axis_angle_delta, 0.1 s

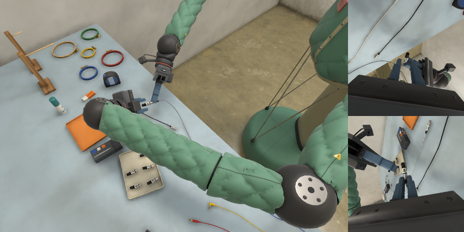R 792 366 905, 12 84 -53, 32 -54 -78, 9. L 820 415 926, -28 -68 -67, 36 -72 59, 25. Camera 604 818 1527, 13 -53 -84, -98 -20 -3

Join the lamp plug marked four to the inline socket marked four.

right position: 0.1 -0.4 -0.2; rotation: -0.74 -0.06 -0.67 2.1; gripper: 0.0
left position: 0.3 0.6 0.6; rotation: 0.14 -0.27 -0.95 9.5
